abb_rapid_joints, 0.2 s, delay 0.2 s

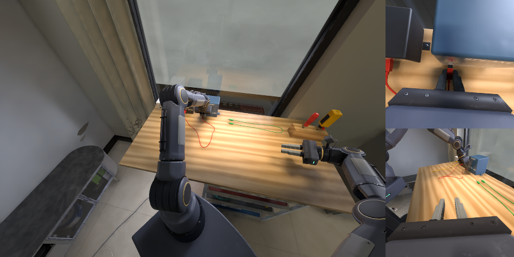R joints 1 74 5 36 42 94 69, 610 2 150, -32 88 -34, 94 34 -1, 24. L joints 35 47 9 69 -43 34 29, 594 542 33, 35 24 -91, 57 -82 0, 14. Torso joints 470. Base. Camera 28 59 702, 46 49 -75, 73 -69 0
T_ROB_R: MoveAbsJ [1.3,74.3,4.6,35.7,41.6,94.1,69.3], vmax, fine, tool0;
T_ROB_R: g_MoveTo 24.2;
T_ROB_L: MoveAbsJ [35.5,47.3,8.6,68.9,-42.7,33.8,29.1], vmax, fine, tool0;
T_ROB_L: g_MoveTo 13.7;
Set_torso [470.2];
Set_base [0.0,0.0,0.0];

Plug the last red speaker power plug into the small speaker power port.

T_ROB_R: MoveAbsJ [1.3,74.6,4.6,35.2,41.6,94.3,69.4], vmax, fine, tool0;
T_ROB_L: MoveAbsJ [35.7,49.1,9.3,65.4,-42.1,35.3,27.5], vmax, fine, tool0;
T_ROB_L: g_MoveTo 0.0;
Set_base [-0.2,-0.1,0.0];
